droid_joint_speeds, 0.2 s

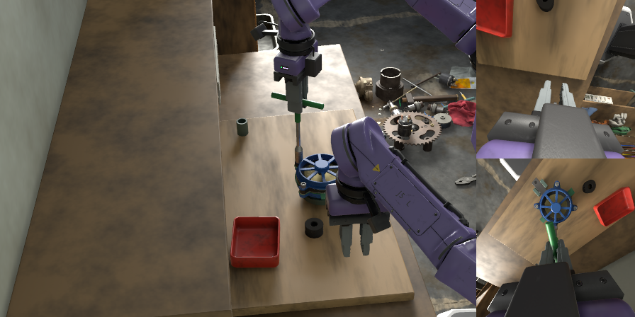R joints 128 30 74 89 -19 -117 -57, 495 -108 215, 0 1 -100, 48 88 1, 11. L joints 112 59 87 120 -31 -121 16, 416 201 131, 0 0 -100, -100 -6 0, 21. Torso joints 607. Base. Camera 538 1027 982, 6 -78 -62, -100 -1 -7

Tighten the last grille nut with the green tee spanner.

[0.44, -0.16, -0.58, 0.02, 0.18, 0.41, 1.69, 1.00, 0.00, 0.00, 0.00, 0.00, 0.00, 0.00, 0.00, 0.78, -0.001, 0.000, 0.000, 0.00]
